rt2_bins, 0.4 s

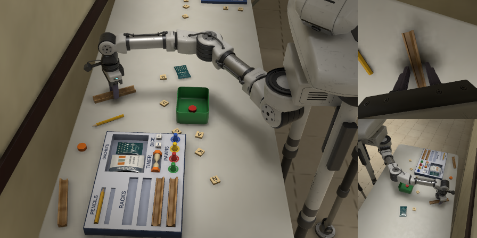R 822 -285 21, 0 0 -100, 45 -89 0, 39. Base. Camera 532 954 1056, 2 -73 -69, -100 -3 1

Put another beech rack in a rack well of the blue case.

0 128 128 128 128 128 128 254 128 128 128
